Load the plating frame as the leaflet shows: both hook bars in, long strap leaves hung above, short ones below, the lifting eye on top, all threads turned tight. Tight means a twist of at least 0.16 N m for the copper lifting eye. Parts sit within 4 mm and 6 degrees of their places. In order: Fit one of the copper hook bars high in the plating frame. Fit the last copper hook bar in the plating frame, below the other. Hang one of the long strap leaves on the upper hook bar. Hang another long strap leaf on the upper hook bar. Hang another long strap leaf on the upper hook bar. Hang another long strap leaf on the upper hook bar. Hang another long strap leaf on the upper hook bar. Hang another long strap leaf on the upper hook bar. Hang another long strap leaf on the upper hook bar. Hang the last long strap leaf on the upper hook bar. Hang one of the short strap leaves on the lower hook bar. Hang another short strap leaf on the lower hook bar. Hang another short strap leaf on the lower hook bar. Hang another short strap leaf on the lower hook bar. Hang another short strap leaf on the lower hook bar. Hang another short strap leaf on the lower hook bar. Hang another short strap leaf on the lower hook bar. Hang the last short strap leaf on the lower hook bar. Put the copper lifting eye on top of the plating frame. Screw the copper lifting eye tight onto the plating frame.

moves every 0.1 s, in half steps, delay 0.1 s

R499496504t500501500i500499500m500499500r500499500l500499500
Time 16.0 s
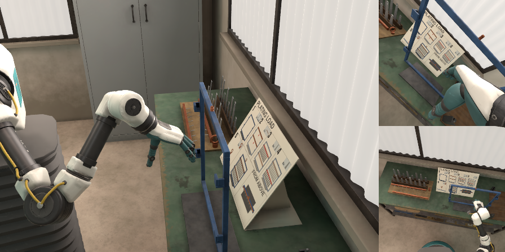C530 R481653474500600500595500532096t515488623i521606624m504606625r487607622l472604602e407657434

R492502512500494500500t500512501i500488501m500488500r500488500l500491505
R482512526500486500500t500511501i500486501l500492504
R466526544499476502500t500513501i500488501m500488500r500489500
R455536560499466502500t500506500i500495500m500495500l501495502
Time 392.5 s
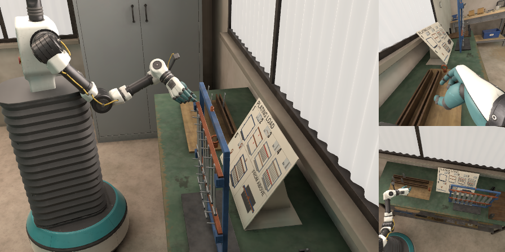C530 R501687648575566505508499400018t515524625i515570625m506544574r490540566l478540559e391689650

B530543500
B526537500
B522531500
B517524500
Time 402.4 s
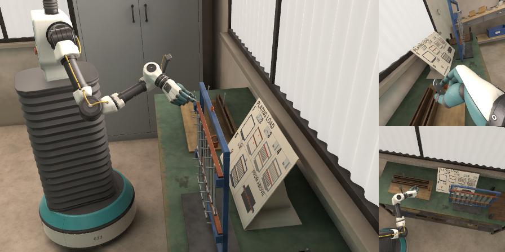C530 R499677622584554507509499400010t516528625i515563626m507544568r490541560l479540555e388682617

R499498502t500506498i501494498
hold
hold
R499496504
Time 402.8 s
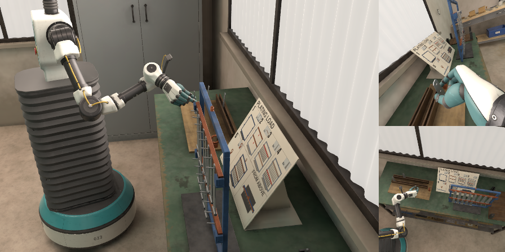C530 R499677622584554507509499400010t515528625i515563626m507544568r490541560l479540555e388682617

hold
hold
B500499500
B498497500
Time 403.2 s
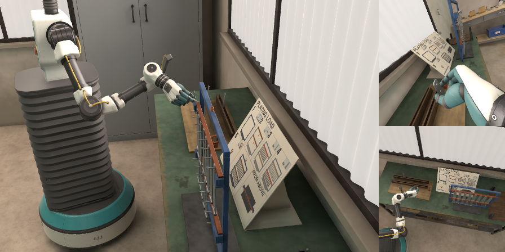C530 R500678622584554507509499400010t515528624i515563626m507544568r490541560l479540555e388683617

B496494500
B494491500
B492488500
B490485500
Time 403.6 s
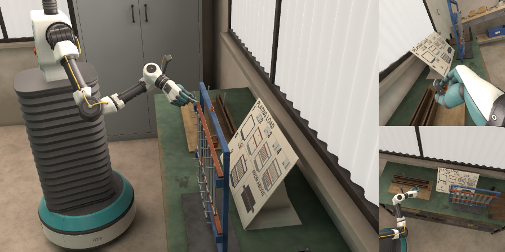C530 R499678619584554507509499400010t515528624i515563626m507544568r490541560l479540555e387683615

B488482500
B486479500
B485476500
B483473500
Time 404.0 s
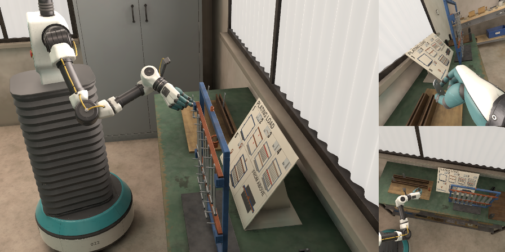C530 R497678611584554507509499400010t515528624i515563626m507544568r490541560l479540555e386682606

B481471500
B480469500
B479467500
B477465500
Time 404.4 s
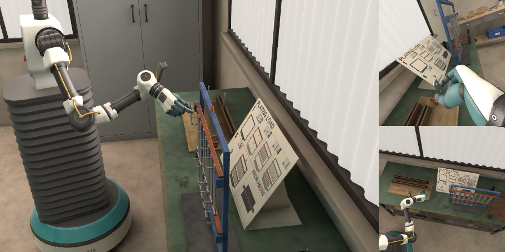C530 R495678596584554507509499400010t515528624i515563626m507544568r490541560l479540555e383683592

B476463500
R496496499 B476462500
B475461500
B474461500
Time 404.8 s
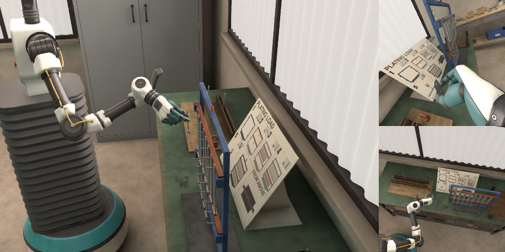C530 R491678578584554507509499400010t515528624i515563626m507544568r490541560l479540555e380683573

B474460500
B474459500
B474459501
B473459501
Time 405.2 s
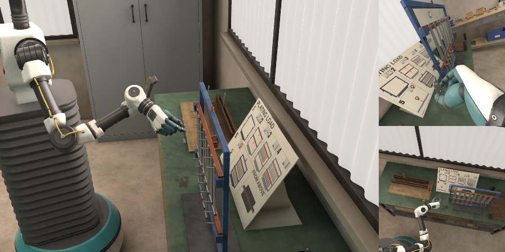C530 R487677558584554507509499400010t515528624i515563626m507544568r490541560l479540555e376683553

B473459500
B474460500
B475461500
B475462500
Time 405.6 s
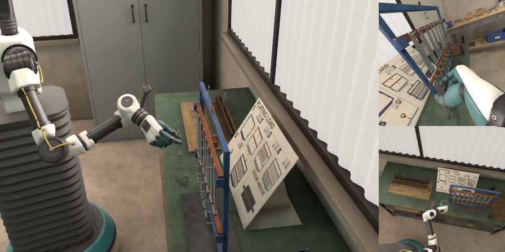C530 R484678538584554507509499400010t515528624i515563626m507544568r490541560l479540555e372683533

B476463500
B478465500
B478466500
B479468500
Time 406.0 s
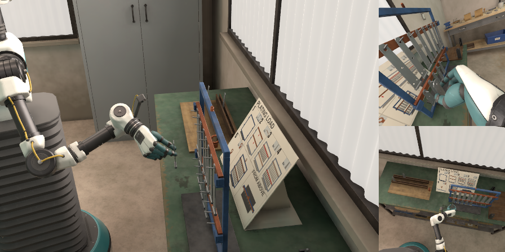C530 R480677519584554507509499400010t515528624i515563626m507544568r490541560l479540555e369683515

B481471500
B483473500
B484475500
B486478500
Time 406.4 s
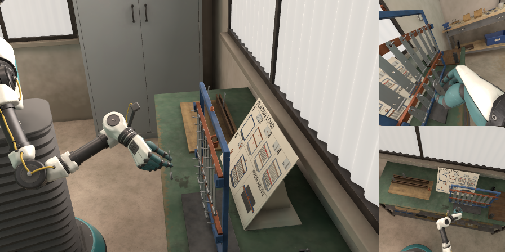C530 R477677504584554507509499400010t515528624i515563626m507544568r490541560l479540555e366683500

B487481500
B489483500
B491486500
B494490500
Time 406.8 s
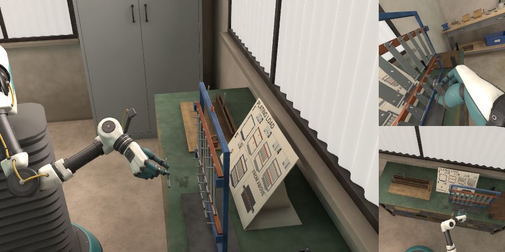C530 R475677494584554507509499400010t515528624i515563626m507544568r490541560l479540555e364683490

B496493500
hold
hold
hold
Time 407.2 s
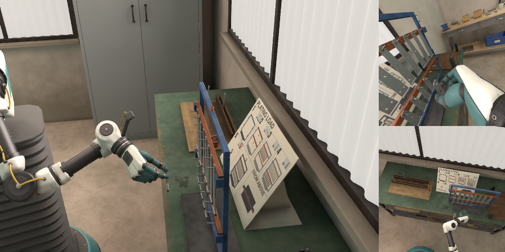C530 R475677491584554507509499400010t515528624i515563626m507544568r490541560l479540555e363683486

hold
hold
hold
R510504486
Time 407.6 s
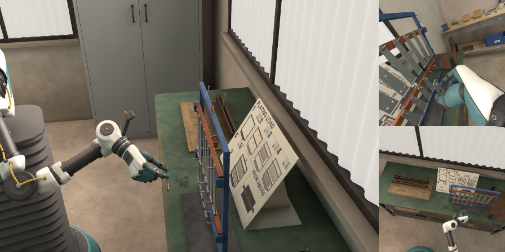C530 R475677491584554507509499400010t515528624i515563626m507544568r490541560l479540555e363683486

R524512470
R540522451
R548528437
R554534433
